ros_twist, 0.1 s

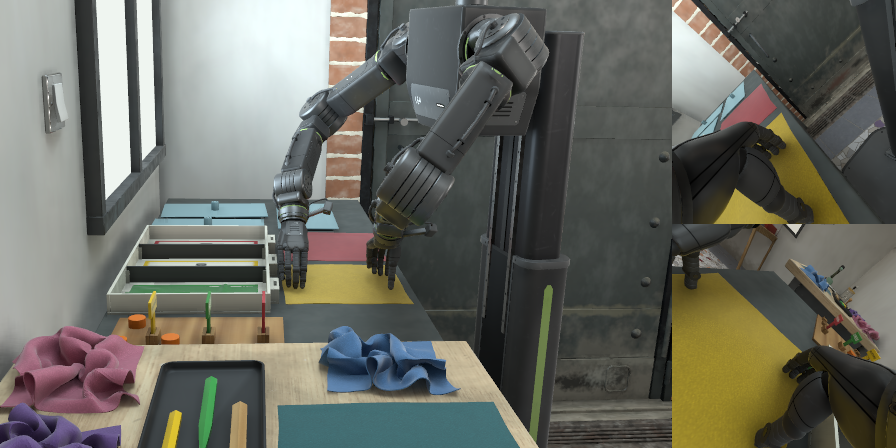R 364 -75 14, 0 2 -100, 18 98 2, 73, tips 12 -3 104, 17 82 105, 4 82 105, -10 82 102, -23 81 89. L 179 -44 14, 0 -1 -100, 17 98 -1, 72, tips 12 3 105, 18 -81 105, 3 -82 105, -10 -82 102, -23 -81 89. Base. Camera 681 1340 501, -26 -93 -25, -97 26 3

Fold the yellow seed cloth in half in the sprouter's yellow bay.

right_twist: {linear: {x: 0.000, y: 0.000, z: 0.000}, angular: {x: 0.00, y: 0.00, z: 0.00}}
right_gripper: {position: 0.072}
right_thumb: {thumb_x: 0.000, thumb_y: 0.000, thumb_z: 0.000}
right_index: {index_x: 0.000, index_y: 0.000, index_z: 0.000}
right_middle: {middle_x: 0.000, middle_y: 0.000, middle_z: 0.000}
right_ring: {ring_x: 0.000, ring_y: 0.000, ring_z: 0.000}
right_little: {little_x: 0.000, little_y: 0.000, little_z: 0.000}
left_twist: {linear: {x: -0.002, y: 0.008, z: -0.003}, angular: {x: 0.00, y: 0.00, z: 0.00}}
left_gripper: {position: 0.072}
left_thumb: {thumb_x: 0.000, thumb_y: 0.000, thumb_z: 0.000}
left_index: {index_x: 0.000, index_y: 0.000, index_z: 0.000}
left_middle: {middle_x: 0.000, middle_y: 0.000, middle_z: 0.000}
left_ring: {ring_x: 0.000, ring_y: 0.000, ring_z: 0.000}
left_little: {little_x: 0.000, little_y: 0.000, little_z: 0.000}
cmd_vel: {linear: {x: 0.000, y: 0.000}, angular: {z: 0.00}}
